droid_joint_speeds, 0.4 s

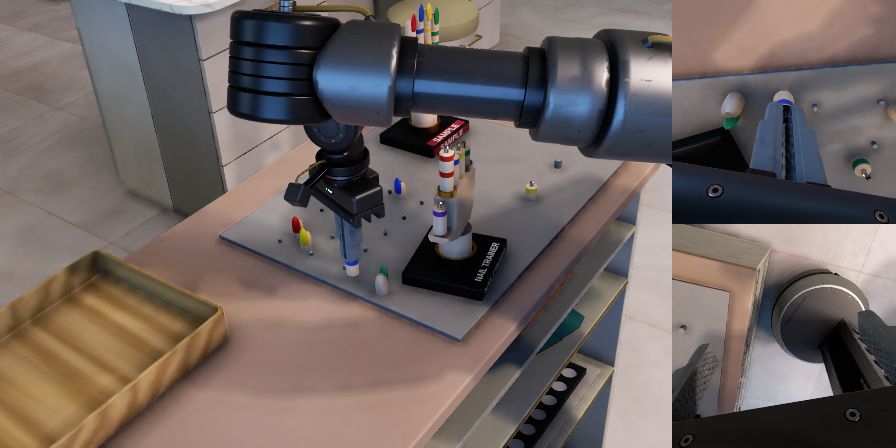R joints 132 34 -110 131 -70 29 -131, 400 -220 260, 0 0 -100, -68 -73 0, 110. L joints 109 58 -124 111 -69 2 53, 454 426 65, 0 0 -100, 100 5 0, 5. Torso joints 741. Camera -331 851 708, 74 -38 -56, -51 -86 -8

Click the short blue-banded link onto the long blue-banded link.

[-0.01, 0.00, 0.00, 0.00, 0.00, -0.01, 0.00, 0.00, 0.56, -0.04, 0.00, 0.16, -0.30, 0.43, -0.34, 1.00, 0.003]
